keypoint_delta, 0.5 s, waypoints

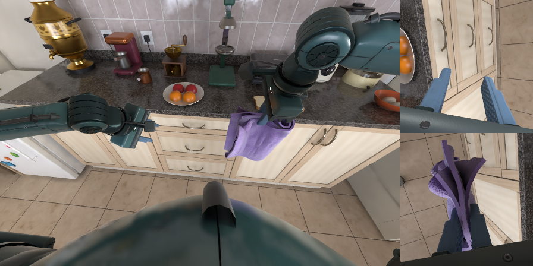R 167 268 295, -3 96 28, 6 -27 96, 11. L -159 358 326, 26 82 52, -37 58 -73, 42. Base. Head 5 48. Camera 1391, 0 74 67, 100 0 0

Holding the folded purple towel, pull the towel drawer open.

R500499499500499505500502495 L500500499500499500500499500 B503501500
